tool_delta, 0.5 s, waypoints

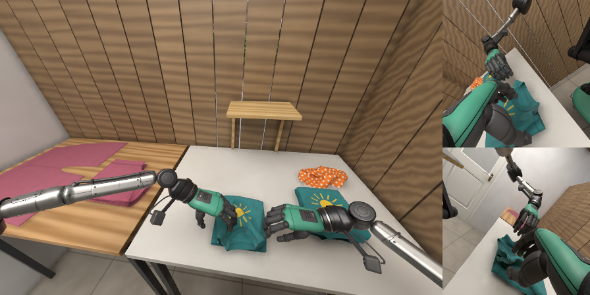R 154 465 232, -50 86 6, -85 -50 13, 29, tips 15 25 124, 21 69 125, 4 69 125, -13 69 122, -27 72 109. L -20 455 259, 17 98 -3, -97 17 15, 77, tips 15 0 125, 21 -89 125, 4 -94 125, -12 -96 121, -28 -97 106. Base. Camera 1344, -1 54 84, 100 1 0

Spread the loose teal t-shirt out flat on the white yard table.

R498504505499500500501t500500500i500500500m500500500r500500500l500500500 L501499507499500500460t500480500i500519500m500523500r500524500l500517503 B500500500
